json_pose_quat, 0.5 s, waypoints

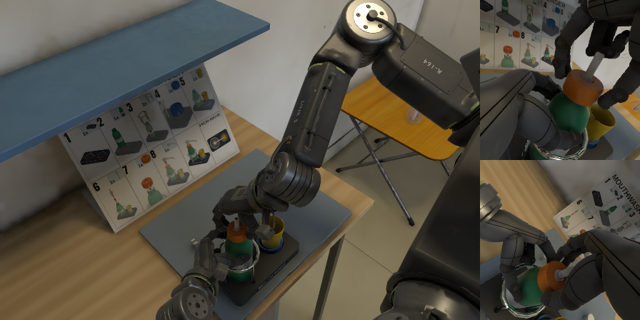R 411 92 181, -1 -1 -100, 98 19 -1, 42, tips 12 11 104, 20 65 105, 5 65 105, -8 34 49, -18 34 44. L 410 96 128, -26 -84 -48, -95 30 -1, 48, tips 14 -9 104, 21 -70 105, 7 -70 105, -9 -36 47, -18 -35 43. Base. Camera 121 422 800, 46 -55 -70, -78 -62 -3
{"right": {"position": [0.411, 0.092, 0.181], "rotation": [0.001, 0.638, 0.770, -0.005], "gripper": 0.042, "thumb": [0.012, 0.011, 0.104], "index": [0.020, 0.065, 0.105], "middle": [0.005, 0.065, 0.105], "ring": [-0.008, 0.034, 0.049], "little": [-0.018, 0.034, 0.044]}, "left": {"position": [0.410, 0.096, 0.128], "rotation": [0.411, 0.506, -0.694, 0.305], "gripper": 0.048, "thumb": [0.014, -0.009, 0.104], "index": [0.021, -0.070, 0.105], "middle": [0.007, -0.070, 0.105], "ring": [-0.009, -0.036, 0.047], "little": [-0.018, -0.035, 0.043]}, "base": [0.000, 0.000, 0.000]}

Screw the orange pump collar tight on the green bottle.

{"right": {"position": [0.410, 0.091, 0.180], "rotation": [-0.003, 0.146, 0.989, -0.008], "gripper": 0.046, "thumb": [0.012, 0.012, 0.104], "index": [0.020, 0.067, 0.105], "middle": [0.005, 0.067, 0.105], "ring": [-0.008, 0.034, 0.055], "little": [-0.018, 0.033, 0.050]}, "left": {"position": [0.410, 0.096, 0.124], "rotation": [0.412, 0.508, -0.694, 0.301], "gripper": 0.033, "thumb": [0.016, -0.043, 0.095], "index": [0.019, -0.053, 0.102], "middle": [0.005, -0.052, 0.100]}}
